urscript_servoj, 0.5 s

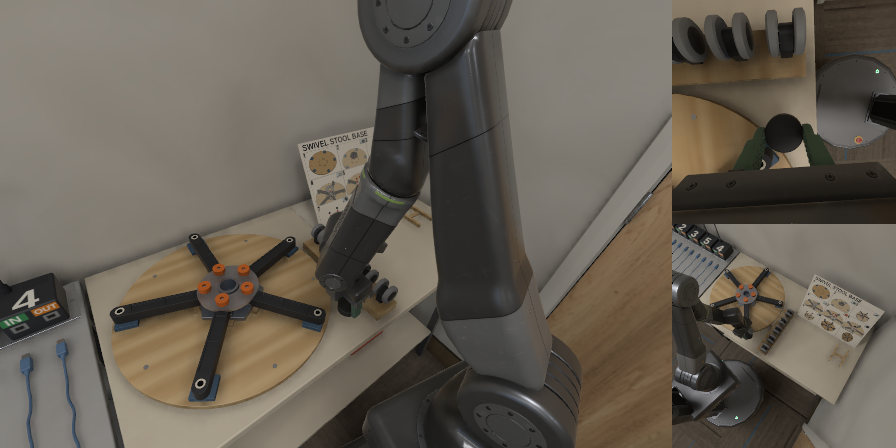R joints -26 38 124 -28 22 128, 381 51 73, 5 -18 -98, -97 -26 0, 45. Torso joints 462. Base. Camera 14 311 641, 69 -39 -61, -43 -90 9
servoj([-0.4606, 0.6590, 2.1663, -0.4904, 0.3923, 2.2351])
rq_move(151)
set_torso([0.462])
set_base([0.000, 0.000, 0.0000])

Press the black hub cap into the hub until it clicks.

servoj([-0.6096, 0.6963, 1.8019, -0.2636, 0.7254, 2.1367])
rq_move(186)
